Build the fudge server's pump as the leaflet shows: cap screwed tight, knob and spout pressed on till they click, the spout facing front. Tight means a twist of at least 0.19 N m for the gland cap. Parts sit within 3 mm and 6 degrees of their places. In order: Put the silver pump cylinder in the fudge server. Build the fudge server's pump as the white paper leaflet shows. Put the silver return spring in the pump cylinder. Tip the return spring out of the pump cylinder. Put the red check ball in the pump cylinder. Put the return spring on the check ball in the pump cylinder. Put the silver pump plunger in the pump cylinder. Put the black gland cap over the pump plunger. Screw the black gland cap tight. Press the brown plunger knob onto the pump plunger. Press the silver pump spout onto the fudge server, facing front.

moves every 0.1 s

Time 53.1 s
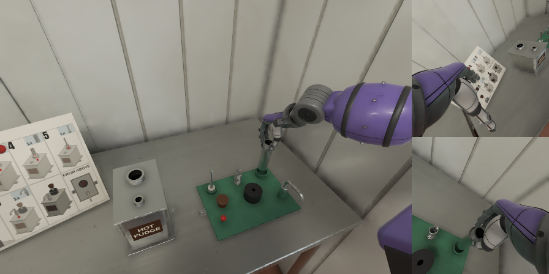C538 R553603375500600500473500596026t515525624i524565625m506567625r490542557e607540294 L387555272500600500500500400096t515512623i521394624m504394625r487393622e385530178 E473538

R468466511500496500500
R459467507500496500500
R455470501500496500500
R451473495500495500500
R450476492500495500500
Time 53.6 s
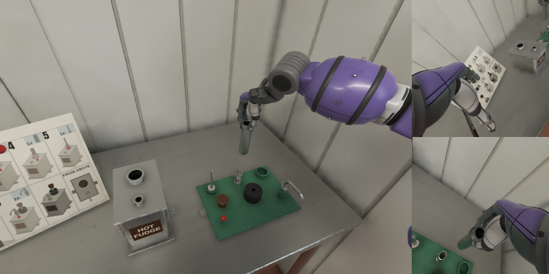C538 R532587377500600500466500594026t515525624i524565625m506567625r490542556e597544304 L387555272500600500500500400096t515512623i521394624m504394625r487393622e385530178 E473538

R451478490500495500500e474502520
R449478488500495500500e471501521
R450481486500495500500e470501520
R451484484500495500500e469502518
R450482483500495501500e466500518
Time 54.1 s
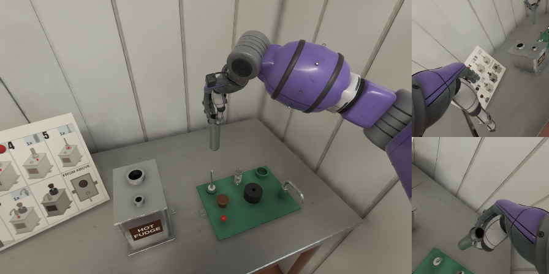C538 R506577371500600500457500590026t515525624i524565625m506567625r490542556e582546315 L387555272500600500500500400096t515512623i521394624m504394625r487393622e385530178 E473538

R450483482500495500500e464498516
R450486480500495500500e462498515
R450485479500495500500e462496513
R451488477500495500500
R452487476500495500500
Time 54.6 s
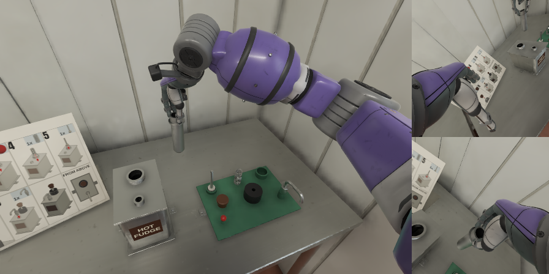C538 R480569361500600500449500586026t515525624i524565625m506567625r490542556e563544323 L387555272500600500500500400096t515512623i521394624m504394625r487393622e385530178 E473538

R452490473500495500500
R454492471500495501500
R459496467500495501500
R466499465500496500500e471498500 L500500500
R480504470500498500500e482499500
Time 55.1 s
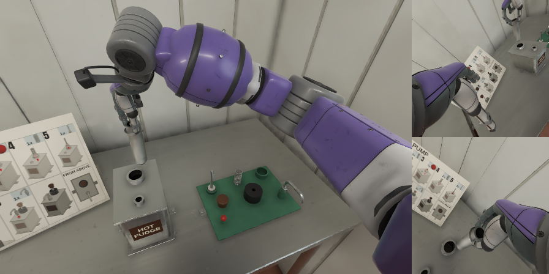C538 R457566345500600500442500582026t515525624i524565625m506567625r490542556e543544325 L387555272500600500500500400096t515512623i521394624m504394625r487393622e385530178 E473538

R491505476500499500500
R499505486
hold
hold
hold
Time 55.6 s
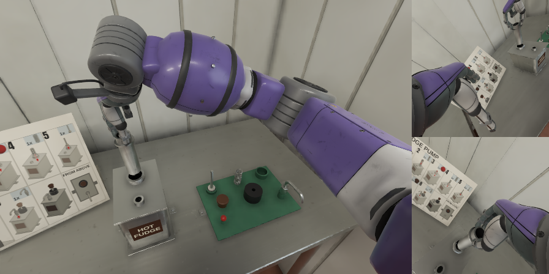C538 R455568339500600500442500581026t515525624i524565625m506567625r490542556e541544325 L387555272500600500500500400096t515512623i521394624m504394625r487393622e385530178 E473538

R499505501499499500500
R498510502
R498511502499500499500
R499510501
R500514500
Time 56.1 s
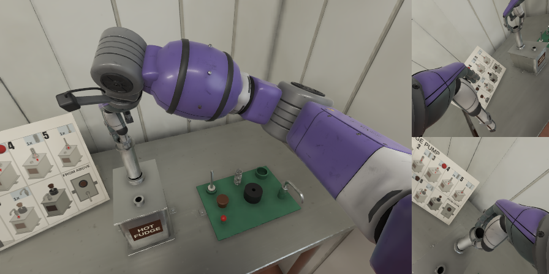C538 R454572339501600499441502581026t515525624i524565625m506567625r490542556e541546324 L387555272500600500500500400096t515512623i521394624m504394625r487393622e385530178 E473538

R500520499
R500527499
R500534500
R500537500
R500537500
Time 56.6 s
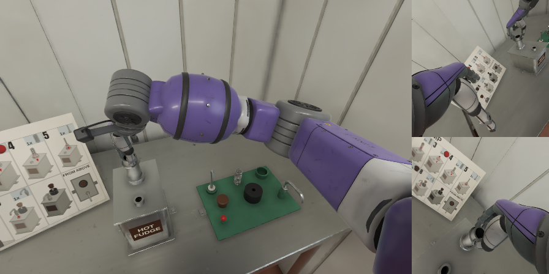C538 R454588339501600499441502581026t515525624i524565625m506567625r490542556e543555323 L387555272500600500500500400096t515512623i521394624m504394625r487393622e385530178 E473538

R500529500e505512496
R500519499e504506497
R500510500e502503498
R500504500e501502500
hold
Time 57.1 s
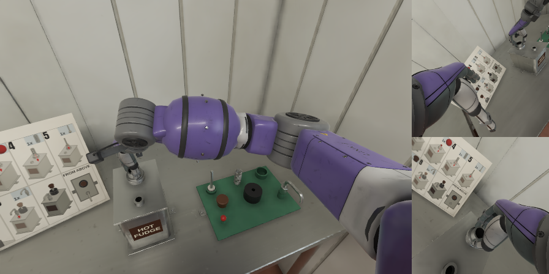C538 R454598339501600499441502581026t515525624i524564625m506566625r490542556e544559321 L387555272500600500500500400096t515512623i521394624m504394625r487393622e385530178 E473538

hold
R500500500t502517496i498491498m500493498r500501500
R500498500500499500500t501506499i499497499m500498499r500501500
R500489500t500499500i500501500m500501500r500499500
R502479500t500499500i500501500m500501500r500499500
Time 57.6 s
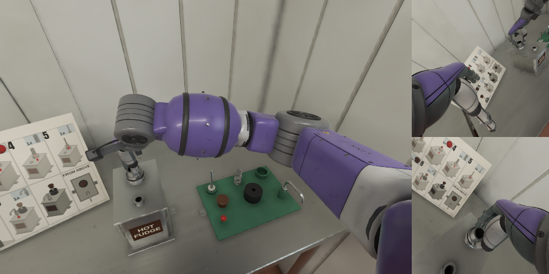C538 R454595339501600499440501580029t515523625i524566626m506568625r490543556e544558321 L387555272500600500500500400096t515512623i521394624m504394625r487393622e385530178 E473538

R509474498t500498500i500502500m500502500
R520478496t500496500i500506500m500504500r500500502
R535489494500499500500t500495500i500509500m500507500r500499505
R546503492r500500507
R552515491500498500500r500499505e555502490
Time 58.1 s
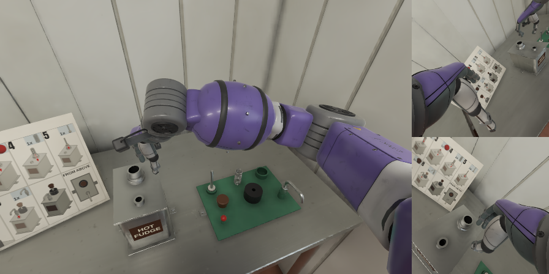C538 R471589336500600499440501580041t515519624i524574626m506574625r490542561e557555321 L387555272500600500500500400096t515512623i521394624m504394625r487393622e385530178 E473538

R552521491r500499505e557501485
R549526491r500499504e554501481
R547529491499498500500
R546532492
R545534493500498500500
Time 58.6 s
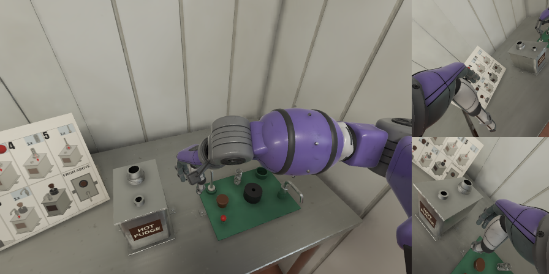C538 R496604332500600499437500578042t515518624i524575626m506575625r490541566e585555311 L387555272500600500500500400096t515512623i521394624m504394625r487393622e385530178 E473538

R542537493
R539539493500499500500
R534542493500499500500
R528542495500498500500
R518536497
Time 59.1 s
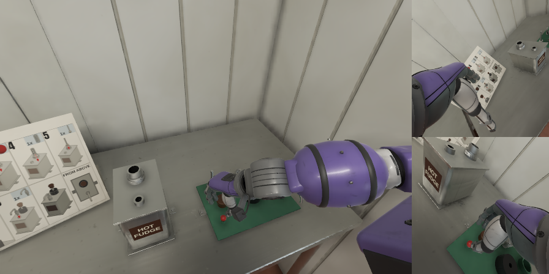C538 R513625328500600500435500576042t515518624i524575626m506575625r490541566e600554298 L387555272500600500500500400096t515512623i521394624m504394625r487393622e385530178 E473538

R510528499
R503515499
hold
R500500500
hold
R500501501t500503500i500496500m500497500
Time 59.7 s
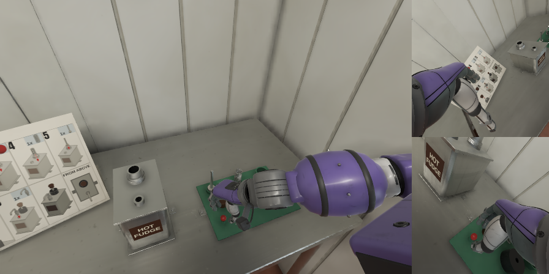C538 R515630328500600500435500576042t515518624i524575626m506575625r490541566e601555297 L387555272500600500500500400096t515512623i521394624m504394625r487393622e385530178 E473538

R500506501t500505500i500494500m500495500
R500512500501501499500t500505500
R500514499t500505500i500494500m500495500
R500513500t500504500i500494500m500495500
Rt500504500i500494500m500495500
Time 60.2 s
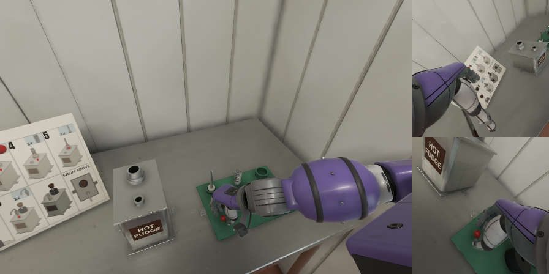C538 R515636328501600500435500576026t515525624i524566626m506567625r490541566e600559297 L387555272500600500500500400096t515512623i521394624m504394625r487393622e385530178 E473538

R500502500t500504500i500494500m500495500
R500500500t500505500i500494500m500495500
Rt500505500i500494500m500495500
Rt500505500i500494500m500495500
Rt500505500i499493500m500495500
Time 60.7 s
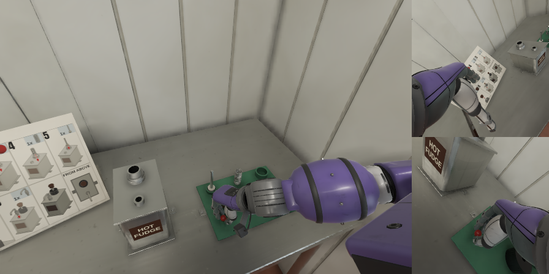C538 R515636328501600500435500576014t515531625i525558626m506560625r490541566e600559297 L387555272500600500500500400096t515512623i521394624m504394625r487393622e385530178 E473538

Rt499500500i499499499m500495500
Rm500495500
Rt500504499i499495499m500499500
Rt501510498i499493499m500499499r500500499
Rt501513497i499491498m500498498r500500497
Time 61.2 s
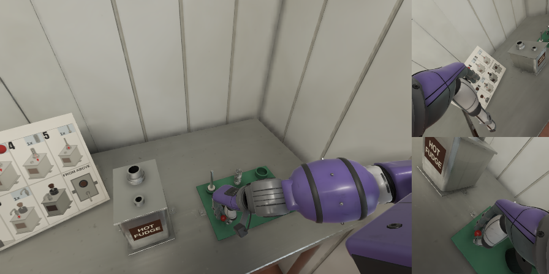C538 R515636328501600500435500576011t515531625i524557627m506557626r490541565e600559297 L387555272500600500500500400096t515512623i521394624m504394625r487393622e385530178 E473538

hold
Rt502511497m500496498r500500497
Rr500500497
R500499500t503512497
R499491500r500500497
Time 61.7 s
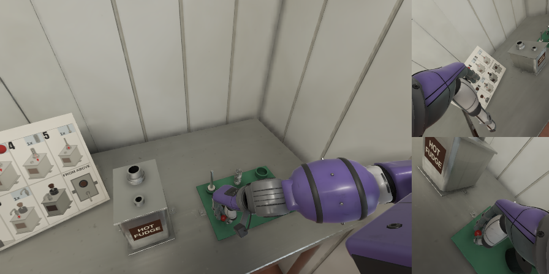C538 R515636328501600500435500576010t514532625i525556626m506557625r490541561e600559297 L387555272500600500500500400096t515512623i521394624m504394625r487393622e385530178 E473538

R498480500r500501497
R494467501i498492497e502485505
R489459502500501500500r500501497
R480456504t503513496r500501498
R473456505499502500500m500496498
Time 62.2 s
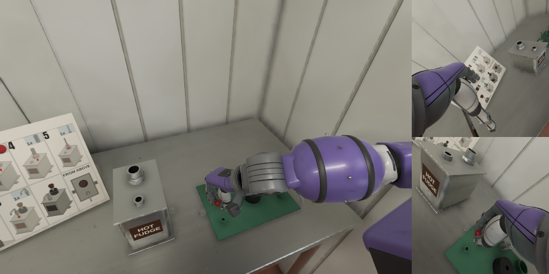C538 R509617329500600501436500577010t514532625i525556626m506557625r490542557e599553300 L387555272500600500500500400096t515512623i521394624m504394625r487393622e385530178 E473538

R467459506i498491497r500501499
R463462506500502500500
R459465507t503513496m499495498
R457469508500501500500i497491497e456503527
R456473508500501500500e453500525
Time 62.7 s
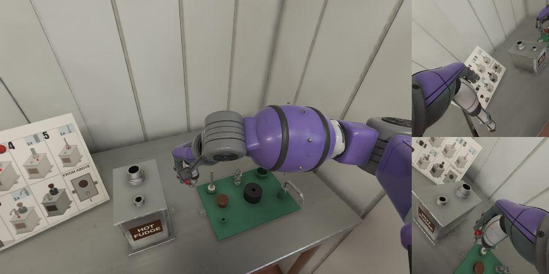C538 R488598333500600500439500579009t515532624i525557627m506556625r490543556e582556312 L387555272500600500500500400096t515512623i521394624m504394625r487393622e385530178 E473538

R453475509500502500500i497490497m500496498
R451477509
R451481509501502500500
R452486509
R454492508
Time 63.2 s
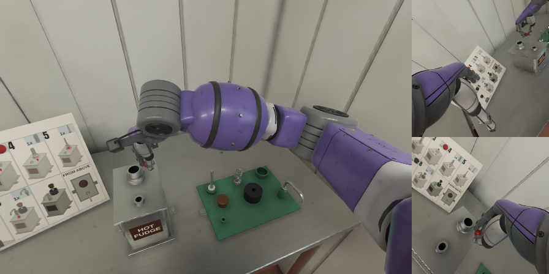C538 R463588338501600500441500581009t515532624i525556627m506556625r490543556e555556322 L387555272500600500500500400096t515512623i521394624m504394625r487393622e385530178 E473538

R465501506500501500500
R478508504t504514496i497490496
R490507502
hold
hold
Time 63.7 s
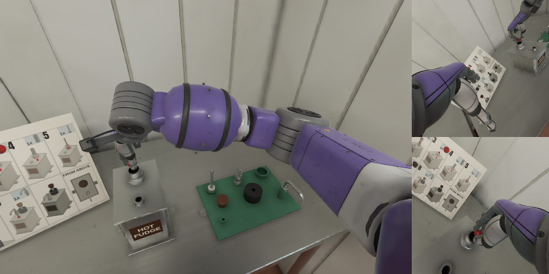C538 R455590339501600500442500581010t515532625i525557627m506556625r490543556e543557322 L387555272500600500500500400096t515512623i521394624m504394625r487393622e385530178 E473538

hold
R501506501
R501511501e504502499
R501509501
R501503500
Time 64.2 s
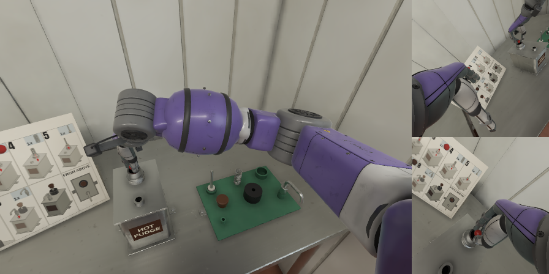C538 R455593340501600500442500581010t515532625i525557627m506556625r490543556e544557322 L387555272500600500500500400096t515512623i521394624m504394625r487393622e385530178 E473538

hold
hold
Rt503510497i497492497m500497499
R500500500500499500500t501503499i499497499m500499499
Rt500499500i500501500m500501500
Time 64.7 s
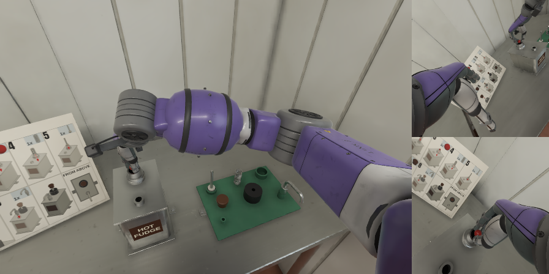C538 R455593340501600500441500581011t515531625i525557627m506556625r490543556e545557322 L387555272500600500500500400096t515512623i521394624m504394625r487393622e385530178 E473538

R500498500500499500500t500499500m500502500
R502491501t500499500i500502500m500502500
R506484502t500498500i500502500m500503500
R518487506500501500500t500495500i500507499m500506500r500499502
R531494511500502500500t500490500i499513499m500511501r500499505
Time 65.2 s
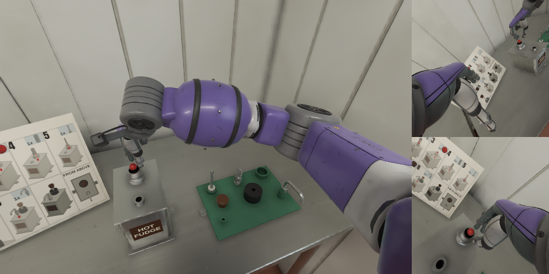C538 R460588341500600500441500581020t515527625i525562626m506562625r490542557e548555322 L387555272500600500500500400096t515512623i521394624m504394625r487393622e385530178 E473538

R542502515500502500500t500489500i499514499m500513501r500499505
R548506517500503500500t500494499m500510500r500499505
R548511516500503500500t500498500r500499505e548497491
R548513516500503500500r500499505
R548515517499503500500
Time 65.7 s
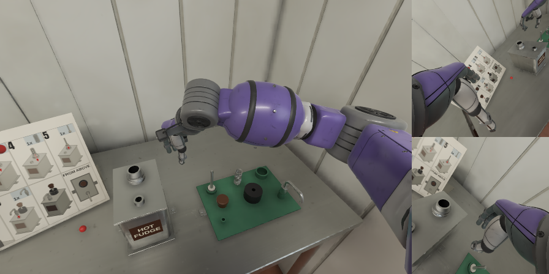C538 R485593350500600501446499584040t515519625i524574626m506574625r490541565e571554318 L387555272500600500500500400096t515512623i521394624m504394625r487393622e385530178 E473538

R548516517500503500500i500499500
R546518516500503500500
R547520516500503500500
R545522516500503500500
R545524516500503500500
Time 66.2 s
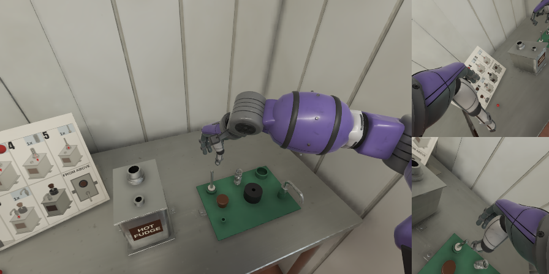C538 R510603358500600500450500587039t515519625i524573626m506574625r490541566e590552308 L387555272500600500500500400096t515512623i521394624m504394625r487393622e385530178 E473538

R544526516500503500500
R541528514500503501500
R538531513500503500500
R531532511500503500500
R521530507e503501496
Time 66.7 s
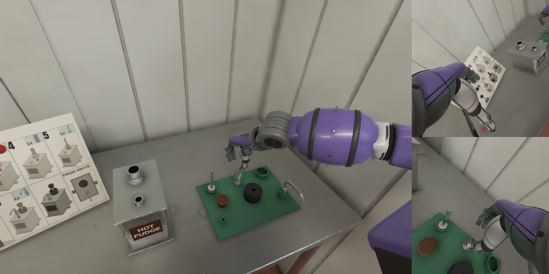C538 R529619364499600500455500589039t515519625i524573626m506574625r490541566e600551300 L387555272500600500500500400096t515512623i521394624m504394625r487393622e385530178 E473538

R511524503
R504513502
hold
hold
hold
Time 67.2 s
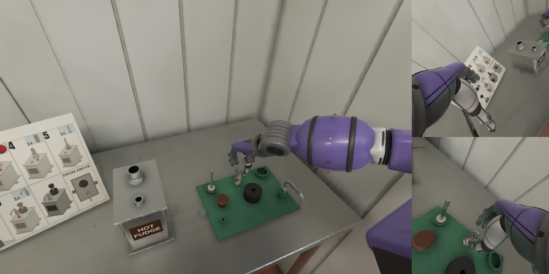C538 R531624365499600500455499589039t515519625i524573626m506574625r490541566e599552300 L387555272500600500500500400096t515512623i521394624m504394625r487393622e385530178 E473538

hold
hold
hold
hold
hold
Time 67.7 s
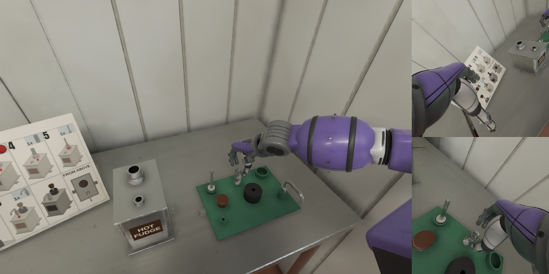C538 R531624365499600500455499589039t515519625i524573626m506574625r490541566e599552300 L387555272500600500500500400096t515512623i521394624m504394625r487393622e385530178 E473538

hold
R500501500t500502500i500499500
R500506499t500506500i500494500m500496500
R500511499500501499500
R500513500t500506500i500494500m500496501
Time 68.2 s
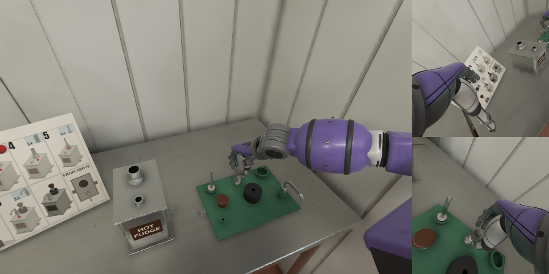C538 R531627365500600500455500589030t515525625i524568626m506570625r490541566e599553300 L387555272500600500500500400096t515512623i521394624m504394625r487393622e385530178 E473538

R500511500t500505500i500494500m500496500
R500507500t500505500i500494500m500495500
Rt500505500i499494500m500494500
Rt500505500i499494500m500495500
Rt500500499i499499500m500495500
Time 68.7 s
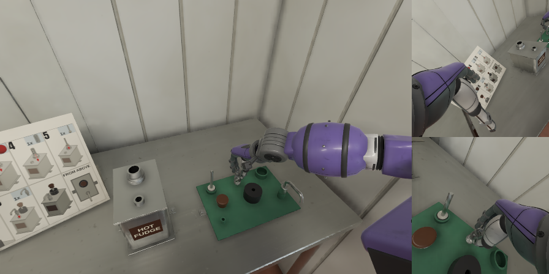C538 R531629365500600500455500590020t515529625i524562626m506564626r490541566e598554301 L387555272500600500500500400096t515512623i521394624m504394625r487393622e385530178 E473538

Rt500504499i500497499m500499499
Rt501509497i499495498m500498498r500500499
Rt501514497i499494498m500497498r500500497
Rt501511498m500497499
Rr500500497
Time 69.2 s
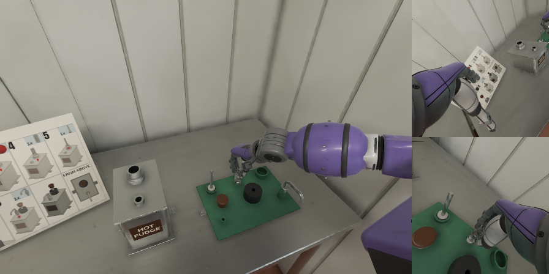C538 R531629365500600500455500590018t515530625i524562626m506564625r490541563e598554301 L387555272500600500500500400096t515512623i521394624m504394625r487393622e385530178 E473538

Rt501509498r500500497
R500498500
R500491500r500500497
R500481500
R499471500r500501497
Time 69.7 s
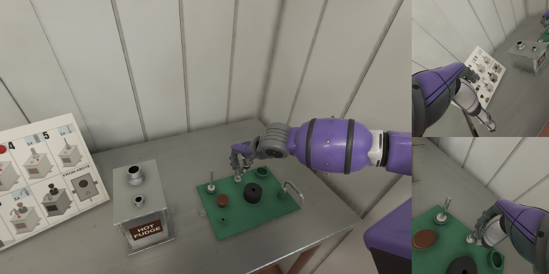C538 R531624365500600500455500590018t515530625i524562626m506564625r490541559e599553300 L387555272500600500500500400096t515512623i521394624m504394625r487393622e385530178 E473538

R496464498499499500500
R487459496499498500500
R478456493500498500500r500501498
R471459490500497500500
R465462488500497500500
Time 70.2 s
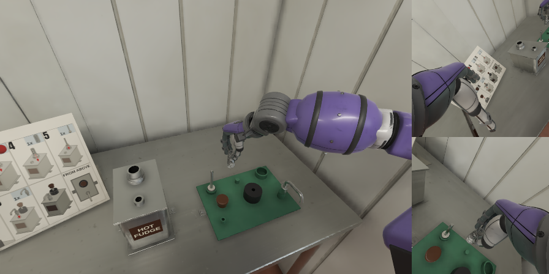C538 R521603361500600500452500588018t515530625i524562626m506564625r490542556e599548302 L387555272500600500500500400096t515512623i521394624m504394625r487393622e385530178 E473538

R461466486500497500500t501511497i499493498m500495498r500501499e481500517
R459469485e476501520
R458473485499498500500t501513496e472503521
R456476485499497500500e467504522
R454477485500497500500t501510497m500496499e463503521
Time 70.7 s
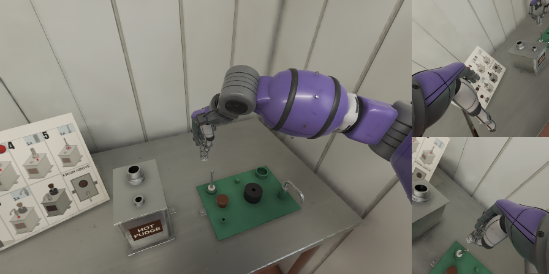C538 R498587353500600500448500586018t515531625i524562626m506564625r490543556e586549312 L387555272500600500500500400096t515512623i521394624m504394625r487393622e385530178 E473538

R453480484500497500500t501508498i499494498m500497499e459502520
R453481484500497500500t501509498m500496499e457501518
R453485483500497500500e455500517
R452486483e454499514
R452489483500498500500m500497499r500500501e452498511
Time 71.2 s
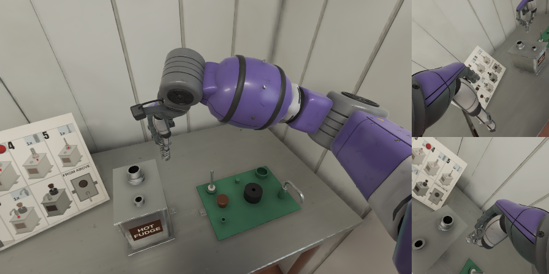C538 R473579345500600500445500583018t515530625i524562626m506564625r490543556e563549322 L387555272500600500500500400096t515512623i521394624m504394625r487393622e385530178 E473538

R453492483500497500500
R455497484
R466504488
R479508493501499501500
R491507496
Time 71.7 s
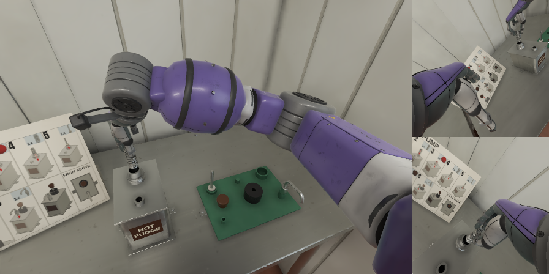C538 R455579339500600500442500581018t515530625i524562626m506564625r490543556e544550324 L387555272500600500500500400096t515512623i521394624m504394625r487393622e385530178 E473538

hold
hold
R500500500
hold
R499505501500500499500
R499510501500500498500
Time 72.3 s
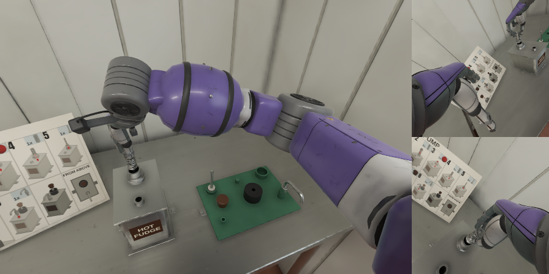C538 R455581339501600500442500581018t515530625i524562626m506564625r490543556e543551324 L387555272500600500500500400096t515512623i521394624m504394625r487393622e385530178 E473538

R500512500
R500512500
R500515500
R500519500
R500520500
